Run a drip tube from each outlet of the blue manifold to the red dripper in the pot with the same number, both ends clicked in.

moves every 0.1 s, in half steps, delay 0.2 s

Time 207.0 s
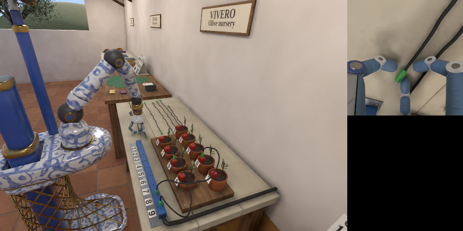C527 R444669517500600500596500526031t500477633i520512632m480512633e428539475

R507496498500502500500
R511496498500504500500
R509508499
R502520501500502500500
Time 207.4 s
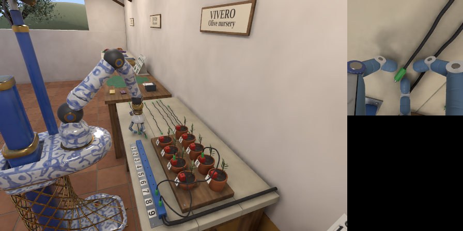C527 R445668517500600500597500525031t500477633i520512632m480512633e428539475

R500514500
Rt500502501i499499501m502499501
Rt500503501i497498501m503498501
hold
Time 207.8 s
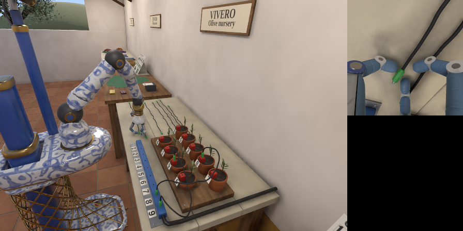C527 R445670517500600500597500524030t500478632i519511631m480512632e429540476

Rt500503501i497498501m503498501
R500508500t500503501i497498501m503498501
Ri497498501m503498501
Rt500503501i497498501m503498501
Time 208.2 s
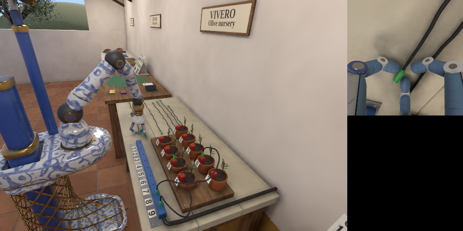C527 R445670517500600500597500524021t500482632i516509632m484510632e429540476

Rt500503501i497498501m503498501
Rt500498501i497498501m499500501
Ri497498501
Ri497498501
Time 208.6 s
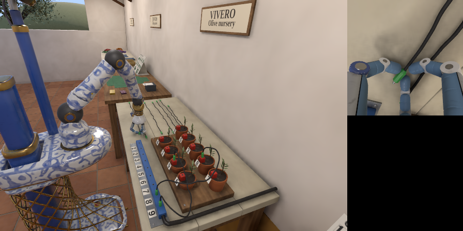C527 R445670517500600500597500524015t500483632i512507632m486508632e429540476

Ri497498501
Ri497498501
Ri497498501
Ri497498501
Ri497498501
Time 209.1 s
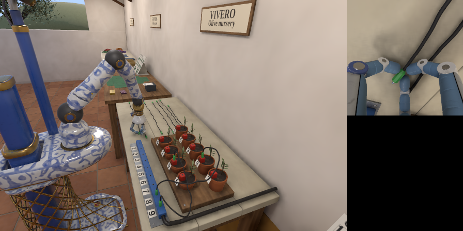C527 R445670517500600500597500524014t500482632i509505632m485508632e429540476

Ri497498501
Ri497498501
Ri497498501
Ri497498501
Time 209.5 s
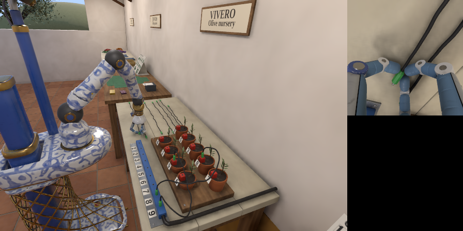C527 R445670517500600500597500524012t500482632i506503631m485508632e429540476

Ri497498501
Ri497498501
Rt500500501i501501501m500501501
Rt500505498i495498496m506498497
